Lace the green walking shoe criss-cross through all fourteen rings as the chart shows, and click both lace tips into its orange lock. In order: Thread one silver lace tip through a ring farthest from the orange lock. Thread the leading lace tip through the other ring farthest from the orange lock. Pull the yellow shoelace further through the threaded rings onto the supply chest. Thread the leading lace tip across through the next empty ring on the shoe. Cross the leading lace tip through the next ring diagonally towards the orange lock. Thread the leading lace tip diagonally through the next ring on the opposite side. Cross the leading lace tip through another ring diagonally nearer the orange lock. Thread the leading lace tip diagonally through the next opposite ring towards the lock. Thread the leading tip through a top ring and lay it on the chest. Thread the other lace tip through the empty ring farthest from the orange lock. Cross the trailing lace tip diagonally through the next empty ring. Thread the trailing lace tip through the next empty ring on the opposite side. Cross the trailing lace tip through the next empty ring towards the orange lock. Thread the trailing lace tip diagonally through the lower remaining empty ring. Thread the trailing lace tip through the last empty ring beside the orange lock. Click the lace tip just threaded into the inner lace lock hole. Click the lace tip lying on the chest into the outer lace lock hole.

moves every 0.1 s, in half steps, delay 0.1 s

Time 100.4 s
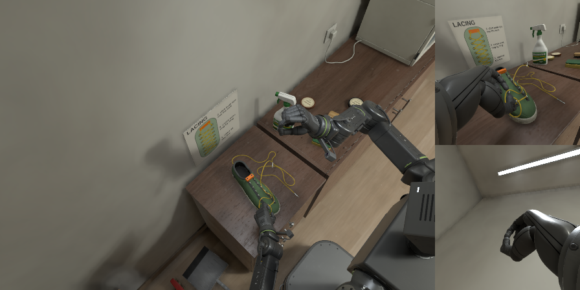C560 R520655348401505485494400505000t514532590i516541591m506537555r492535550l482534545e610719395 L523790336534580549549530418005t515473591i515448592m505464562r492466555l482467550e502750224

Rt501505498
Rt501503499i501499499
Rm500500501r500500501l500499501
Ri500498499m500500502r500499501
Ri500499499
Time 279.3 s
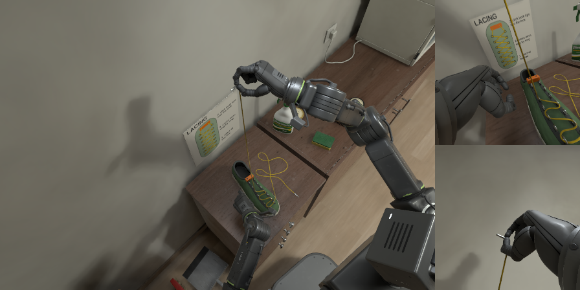C560 R496624360411542515469416545000t514533591i516544592m505537554r491535548l482534544e588682362 L500784348512587548565529430004t515473591i515448592m506464562r492467556l482467550e482766241

Rm500500501r500500501l501500501
Rm500500502
Rr500500502
hold
hold
R506500498
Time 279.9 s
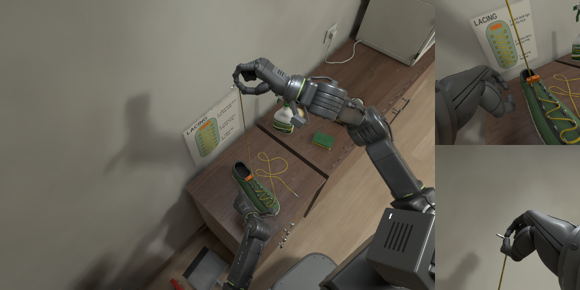C560 R496623360410542516469416545000t514532590i516544592m505537556r491535550l482534545e588682362 L500784348513587548565529430004t515473591i515448592m506464562r492467556l482467550e482766241

hold
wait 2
R523500508
R543502522
R577506543
R603510561e578532551
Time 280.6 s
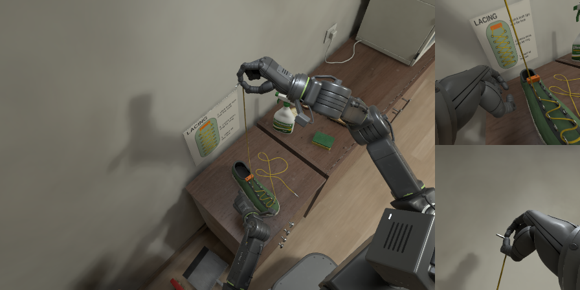C560 R501624363410541516469416545000t514532590i516544592m505537556r491535550l482534545e592684365 L499784348513587548565529430004t515473591i515448592m506464562r492467556l482467550e482766241

R622514570e592536554
R630516574e601538551
R632516575l500500501
R631518576t500504498
R631522576499502496500i500496498r500500499l500500499
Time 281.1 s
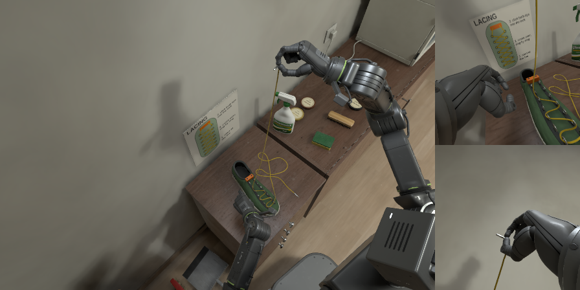C560 R526627377410541516470416545000t514532590i516544592m505537556r491535551l482534546e612692375 L500784348513587548565529430004t515473591i515448592m506464562r492467556l482467550e482765241

R628528575496506495500t501505498m500500499
R625536573495512493500r500500498
R621542573493516492500t501505497m500500498
R616554573492522490500
R612562572489526489500e601538495
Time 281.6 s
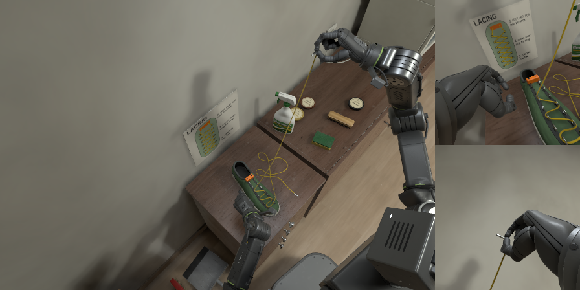C560 R549634391413544520470418549000t514533590i516544592m505537555r492535549l482534544e628699378 L500784348513587548565529430004t515473591i515448592m506464562r492467556l482467550e482765241

R607570570488530485500
R602576568485534484500
R591586563483534483500
R583598560482534481500
R567612551479530480500
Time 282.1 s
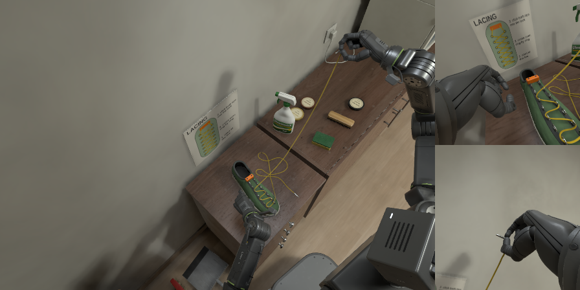C560 R570649406423554533475426563000t514533590i516544592m505537554r492535549l482534544e647707375 L500784348512587548565529430004t515473591i515448592m506464562r492467556l482467550e482766241

R551624542479526478500
R528634528477518479500
R508638516477512479500e554526473
R488642503475504480500
R476642492476500482500
